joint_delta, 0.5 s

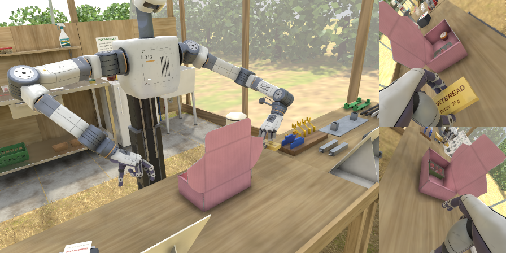R joints 89 78 -125 109 -58 23 112, 438 -311 140, 12 4 -99, 43 90 9, 96, tips 15 -12 123, 24 104 125, 6 106 125, -10 40 67, -22 39 60. L joints 41 51 -49 78 98 -71 -74, 534 304 121, 0 1 -100, -12 99 1, 46, tips 15 -13 124, 23 -73 125, 6 -74 125, -10 -42 56, -22 -41 51. Torso joints 819. Base. Camera 1262 -624 669, -77 53 -36, 59 81 -7

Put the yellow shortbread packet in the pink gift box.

R500500500499500500500500t500500500i500502499m500500500r500500500l500500500 L474464464664406555668485t500491500i499506499m500503499r500500500l501501501 B500500500
